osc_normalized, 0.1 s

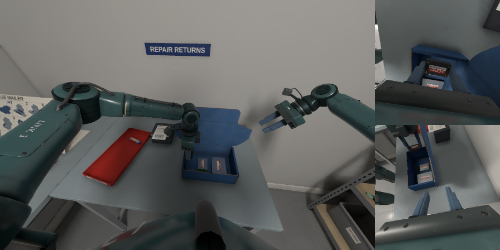R 561 -272 223, 1 67 -75, 100 -1 0, 40. L 472 45 117, 0 -1 -100, 100 -2 0, 57. Base. Head 7 40. Camera 114 9 578, 76 9 -65, 12 -99 0

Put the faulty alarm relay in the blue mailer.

[0.000, 0.000, 0.000, 0.000, 0.000, 0.000, 0.27, 0.000, -0.018, 0.002, 0.000, 0.000, 0.000, 0.02, 0.000, 0.000, 0.000, 0.000, 0.000]
